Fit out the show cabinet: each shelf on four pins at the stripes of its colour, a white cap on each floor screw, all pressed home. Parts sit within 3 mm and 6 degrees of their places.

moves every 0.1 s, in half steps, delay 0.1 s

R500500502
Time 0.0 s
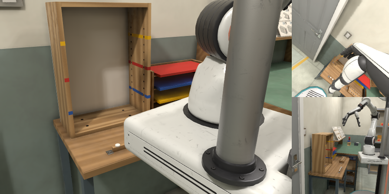C520 R458464387499600499435500576136t521485675i530648677m506649678r482650673l460647646e580431380

Ri499500500m500498500
Ri497500500m500473498r500485502l500497502
Ri494500500m501437479r501441491l502469509
Ri493500499m502423446r502416458l509424494
Rm503445439r503429424l510414454
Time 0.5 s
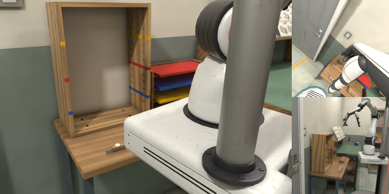C520 R458464387499600499435500576127t521485675i527648677m506617674r482627674l461638650e580431380

Rm502477457r502468434l507445436
Rr501494466l501486451
Rm500498491r501500492l500501481
Ri499501500m500500493r501500497l501501491
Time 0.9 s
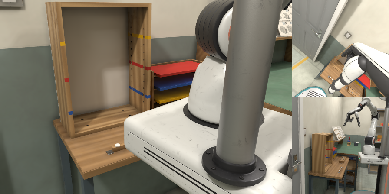C520 R458464387499600499435500576097t521484675i522643678m509562612r485557596l469555591e580431380

R492508497500498500500t500506501i499496500
R473520490502496498500t500511501i500490500
R453536484502494496500t500513501i500488500
R438550479504492494500t500513500i500489500
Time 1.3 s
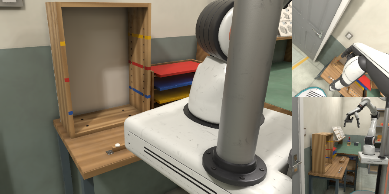C520 R454467385501600500434500575085t522493676i521635678m509562606r486557594l470555585e578430380

R430560475504492494500t500512500i500488500
R426564472504490494500t500513500i500488500
R423568470504490496500t500513500i500489500
R423570468504490498500t500512500i500488495
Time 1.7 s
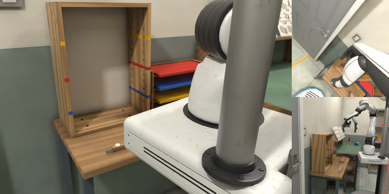C520 R438480379507600504429502570061t522509677i521620678m509562606r486557594l470555585e564425379

R423572470504488498500t500510499i500488489
R425572470504488498500t500509494i501488482
R425572470502488500500t500510486i502489484
R430572471502488500500t501508484i502490490
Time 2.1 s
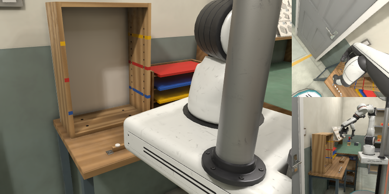C520 R421496373511599508424503564038t522523673i522603663m509562605r486557594l470555585e545422375

R432572471502488500500t500503491i502490496
R432574471502488500500t501505491i501494499
R432574471502488502500t502510494i501495500
R432574471502488502500t502511495i500496500
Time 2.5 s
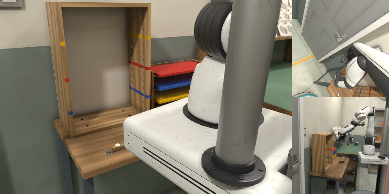C520 R406512366512599511418504557025t523531658i524593657m509562605r486557594l470555585e527423370

R434574471502488502500t501509498
R434576473502488502500
R434578473502486504500t500502500
R436578473502486504500
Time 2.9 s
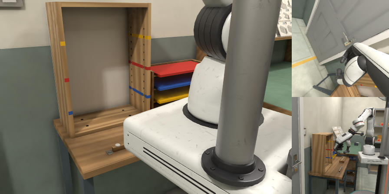C520 R393527361513598514414504551013t524541655i525590657m509562605r486557594l470555585e510428365

R438580473502486504500t500501500
R438578473502488504500t500499500
R440576475502488504500t501503498i501495498m500500498r500501498l500501498
R444572474500488504500t500502500i500499500m500500501r499500500l500501500
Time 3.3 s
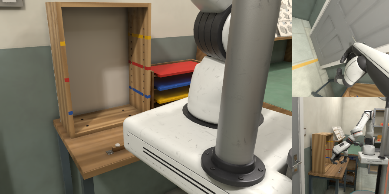C520 R376546354511598518409503542013t524542655i525590657m509562605r486557594l470555585e494437360

R452564478500488506500t500504499i500497499m500500499r500500499l500500499
R463548483500490506500t501507498i501494498m500500496r500501496l500500497
R477528490t500500501i500501500m500500501r500500501l500500501
R492510497
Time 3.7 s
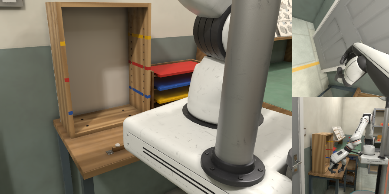C520 R366560350509598520406501535004t525548653i526585655m509561602r486557591l470556582e482447356

Rm500500503l500500502
Rm500501501
hold
hold
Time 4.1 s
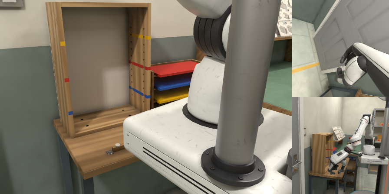C520 R366560350507598520406500534010t524545655i525589656m509562605r486557594l469556585e481448356

hold
R502496502500498500500
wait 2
R502496500
hold
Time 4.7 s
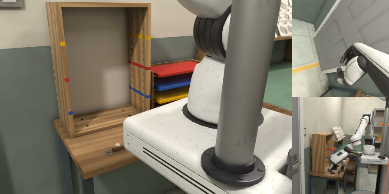C520 R366560350507598520406500534010t524545655i525589656m509562605r486557594l469556585e482448356

hold
hold
B498497498
B492489493
B482477485
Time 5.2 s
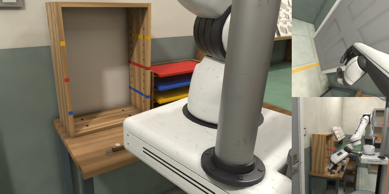C520 R366560350507598520406500534010t524545655i525589656m509562605r486557594l469556585e482447357

B474466479
B468458474
B465455471
B465456471
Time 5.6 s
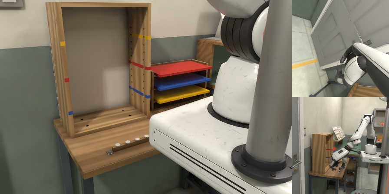C520 R383560362509598519408500539010t524545655i525589656m509562605r486557594l469556585e499447361

B469460474
B474466478
B482476484
B490487491
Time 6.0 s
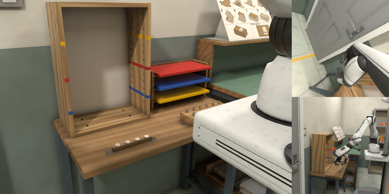C520 R404559375510598518411500546010t524545655i525589656m509562605r486557594l469556585e521448366

hold
hold
hold
hold
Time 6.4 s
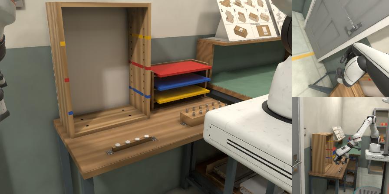C520 R410560378510598518412500548010t524545655i525589656m509562605r486557594l469556585e525448367

R504496501
R502504500
R502518500e498520499
R502534500e498538499
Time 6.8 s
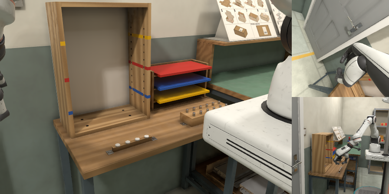C520 R410560378510598518412500548010t524545655i525589656m509562605r486557594l469556585e525448367

R502546501e498546499
R502546500e496546499
R502542500e498544499
R502532500e502540500
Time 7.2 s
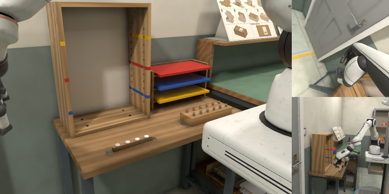C520 R410569378510598518412500548010t524545655i525589656m509562605r486557594l469556585e525456367

R502514501e504528501
hold
hold
hold
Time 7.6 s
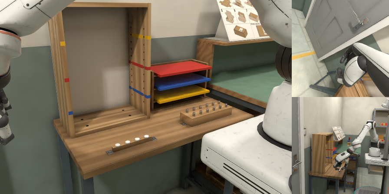C520 R410574378510598518412500548010t524545655i525589656m509562605r486557594l469556585e526462367

hold
E501500
E514498
E541493
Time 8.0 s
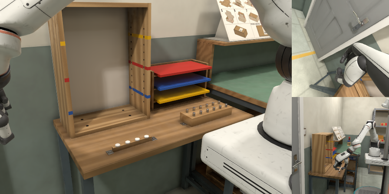C520 R410574378510598518412500548010t524545655i525589656m509562605r486557594l469556585e526462367

E574487
E600482
E611480
E601482
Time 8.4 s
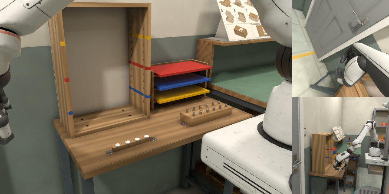C520 R410574378510598518412500548010t524545655i525589656m509562605r486557594l469556585e526462367

E574486
hold
hold
hold
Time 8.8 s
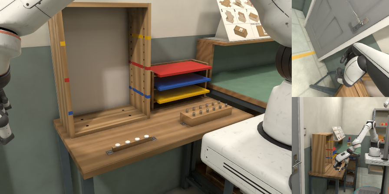C520 R410574378510598518412500548010t524545655i525589656m509562605r486557594l469556585e526462367

hold
hold
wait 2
R516502518500494500500t500502499l501500500
R532508538499488497500t500505498i500496499m500500498r500500498l501500499
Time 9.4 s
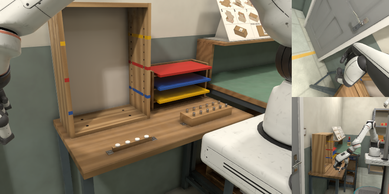C520 R410574378510598518412500547010t524545655i525589656m509562605r486557594l469556585e526462367

R546512559500482496500t500502500i500498500m500500501r500501500l501500500
R557516570500480496500t500503499i500497499m500500499r500500499
R567520577500478496500t501507497i501493497m500500497r500501497l500500497
R571520578500476496500t500499500i500499500m500500501r500500501l500499500
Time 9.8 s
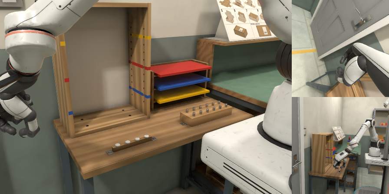C520 R421577392510597520406503535005t525548654i525587656m509562604r486557593l470556584e531456373

R575520580499474497500t501503499i501495499m500500499r500500498l500500498
R575520578499476497500t499495502i499503502m500500503r500500502l500500502
R579520575501476498500
R580520573503476499500
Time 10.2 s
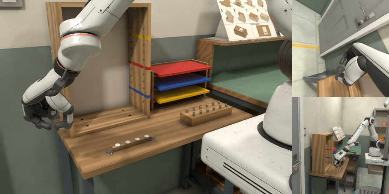C520 R436582409508597523401504516002t525549653i525585656m509562604r486557592l470556583e540450381

R580522571503478499500t500499501
R584524569502478501500
R586524568504478502500
R586524563506478502500
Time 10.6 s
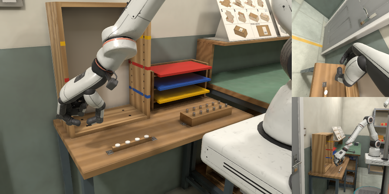C520 R454587425502597526400503497006t524547655i525586656m509562606r486557593l469556584e548447389

R587526561505478504500
R590528560505478504500
R592528559507478505500
R592528555508478506500
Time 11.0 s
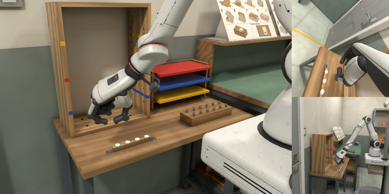C520 R472593439494595530402500480006t524547655i525586656m509562606r486557593l469556584e555445397

R595532554510476507500
R594536549511476509500
R585540541512476512500
R573544533512476512500
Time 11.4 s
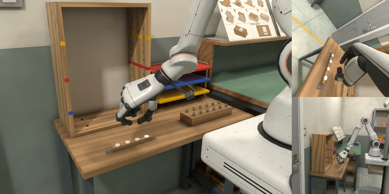C520 R489598450482592535407496464006t524547655i525586656m509562606r486557593l469556584e560447408

R548540520511480511500
R527532509508484508500
R510522502505492504500
R502514501
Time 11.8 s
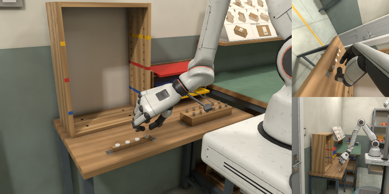C520 R500607455467586539415491449006t524547655i525586656m509562606r486557593l469556584e562454422

R500508500
hold
R503500499
hold
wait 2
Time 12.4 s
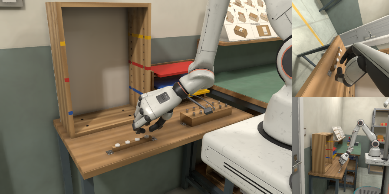C520 R500609455468586539415491449006t524547655i525586656m509562606r486557593l469556584e561456424

hold
hold
R499500497
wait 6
R502512501
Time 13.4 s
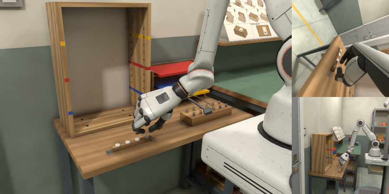C520 R499609455468586539415491449006t524547655i525586656m509562606r486557593l469556584e561456424

R503524503
R501524503
R502514501
R503508499
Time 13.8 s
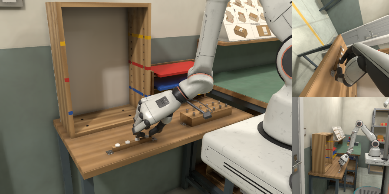C520 R499614456468586539415491449006t524547655i525586656m509562606r486557593l469556584e559459428

R503504499
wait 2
R501498498t501499501
R503496499
Rt501499501
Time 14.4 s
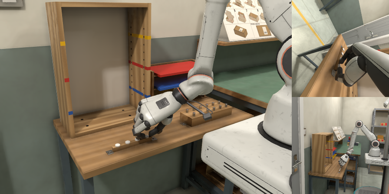C520 R500614456468586539414491449005t524548654i525586656m509562606r486557593l469556584e559460428

R503498499
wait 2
Rt500503500i500498500
Rt500505499i501495500
hold
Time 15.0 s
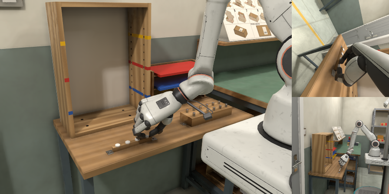C520 R500614456468586539414491449005t525547655i525586656m509562606r486557593l469556584e559460428

Rt500504500i501495500
Rt500498500i500499500
Rt500499499i500499499m500500498r500500499l501500499
Rm500500497r500500497l501500498
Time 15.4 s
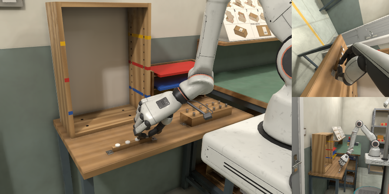C520 R500614456468586539415491449000t525551655i526582657m509562605r486557593l469556584e559460428

Rt500501500i500498500m500500496r500500496l501500497
Rm500500497l500501497
Rt500504501i500501501m500500503r500500503l500500502
Rt500501500i500499500m500500503r500500503l500500502
